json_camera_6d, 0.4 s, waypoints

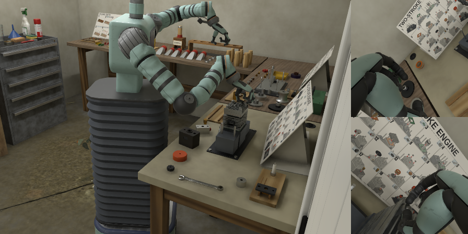R 308 -58 1404, 4 92 38, 92 11 -38, 4, tips 11 27 91, 16 49 93, 6 38 53. L 235 -375 1668, -3 92 40, -88 -21 41, 25, tips 14 -14 91, 13 -65 92, 5 -37 62. Base. Camera 694, 3 -91 -41
{"right": {"position": [0.308, -0.058, 1.404], "rotation": [0.390, -0.367, 0.845, 0.920, 0.112, -0.376], "gripper": 0.004, "thumb": [0.011, 0.027, 0.091], "index": [0.016, 0.049, 0.093], "middle": [0.006, 0.038, 0.053]}, "left": {"position": [0.235, -0.375, 1.668], "rotation": [-0.465, 0.342, -0.817, -0.885, -0.213, 0.415], "gripper": 0.025, "thumb": [0.014, -0.014, 0.091], "index": [0.013, -0.065, 0.092], "middle": [0.005, -0.037, 0.062]}, "base": [0.000, 0.000, 0.000]}

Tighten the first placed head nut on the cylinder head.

{"right": {"position": [0.306, -0.056, 1.403], "rotation": [0.377, -0.367, 0.850, 0.925, 0.099, -0.368], "gripper": 0.006, "thumb": [0.010, 0.025, 0.090], "index": [0.015, 0.052, 0.093], "middle": [0.006, 0.038, 0.053]}, "left": {"position": [0.234, -0.375, 1.667], "rotation": [-0.465, 0.342, -0.816, -0.885, -0.213, 0.415], "gripper": 0.025, "thumb": [0.014, -0.014, 0.091], "index": [0.013, -0.065, 0.091], "middle": [0.005, -0.037, 0.061]}, "base": [0.000, 0.000, 0.000]}
